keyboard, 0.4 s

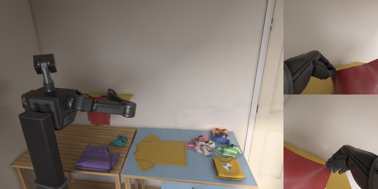R -319 635 1659, -33 71 62, 12 -62 78, 0, tips 12 39 105, 18 43 106, 3 38 105, -10 38 102, -23 40 92. L -559 639 1699, 74 59 33, -13 60 -79, 0, tips 11 -34 105, 17 -41 105, 3 -39 105, -11 -38 102, -23 -40 92. Base. Camera 1906, -2 36 93, 100 5 0

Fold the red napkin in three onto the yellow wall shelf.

L> r1
